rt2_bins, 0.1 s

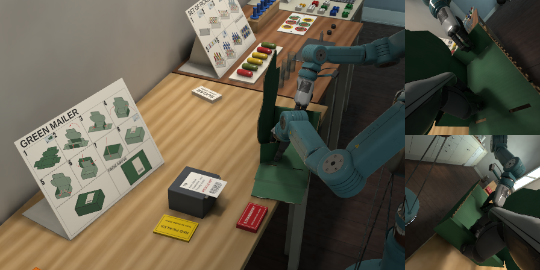R 449 -79 902, 14 -4 -99, -4 100 -4, 20, tips 18 25 123, 21 59 127, 4 60 122. L 465 120 869, 16 8 -98, -49 87 -1, 0, tips 19 -38 124, 20 -51 124, 5 -48 123. Base. Camera 68 1526 1912, 35 -75 -55, -91 -42 0

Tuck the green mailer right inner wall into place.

0 128 128 128 128 128 128 193 128 126 128 128 130 128 128 129 128 128 128 128 128 128 128 255 128 128 128 128 128 128 128 128 128 128 128 128
